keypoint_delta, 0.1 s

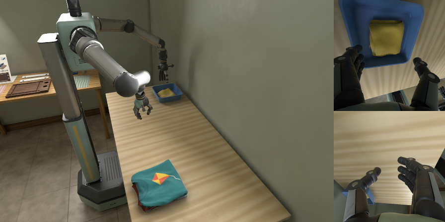R -151 743 1035, 5 98 17, -94 11 -33, 39, tips 0 -29 145, 23 27 147, 0 27 147, -23 28 147. L -17 743 1554, 7 96 -27, 32 -27 -91, 117, tips 0 67 145, 23 -67 147, 0 -67 147, -23 -68 147. Base. Camera 897, 0 57 82, 100 0 0

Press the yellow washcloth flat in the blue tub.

R500500500504499502495500499t500500500i500500500m500500500r500499500 L503517493503498493498502507t500505500i500497500m500497500r500496500 B500500500
